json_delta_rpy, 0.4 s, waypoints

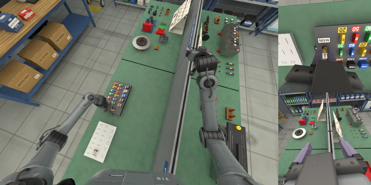R 684 -314 511, 85 -19 -49, -16 -98 9, 94. L 395 291 81, 0 0 -100, 87 -49 0, 22. Base. Camera 216 3 974, 36 2 -93, 6 -100 0

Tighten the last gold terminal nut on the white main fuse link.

{"right": {"position": {"x": 0.1, "y": 0.1, "z": 0.2}}, "left": {"position": {"x": -0.7, "y": -0.2, "z": -0.3}, "rotation": {"roll": 0.0, "pitch": -0.4, "yaw": 2.0}}, "base": {"forward": 0.0, "left": 0.1, "turn_left": 0.0}}
